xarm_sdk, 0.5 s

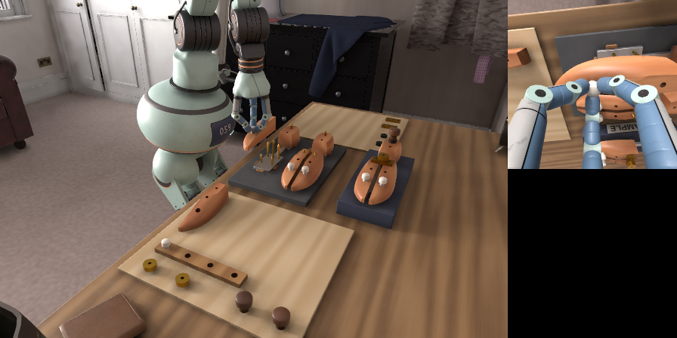R 266 -174 157, 1 4 -100, 58 82 4, 10, tips 0 -12 145, 13 7 146, -11 6 146. Base. Camera 698 -959 538, -42 76 -49, 88 48 0
arm.set_servo_cartesian([265.6, -174.2, 156.9, 177.9, -1.1, 144.7])
arm.set_gripper_position(61)
arm.move_thumb(0.0, -12.1, 145.4)
arm.move_index(12.8, 7.0, 146.2)
arm.move_middle(-10.8, 6.4, 146.0)
base.move(0.0, 0.0, 0.0)

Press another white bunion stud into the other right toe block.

arm.set_servo_cartesian([264.2, -167.3, 132.6, 177.2, -1.4, 144.7])
arm.set_gripper_position(0)
arm.move_thumb(0.0, 3.1, 136.3)
arm.move_index(-9.1, -5.2, 132.3)
arm.move_middle(10.5, -5.5, 131.9)
base.move(0.0, -0.1, 0.0)
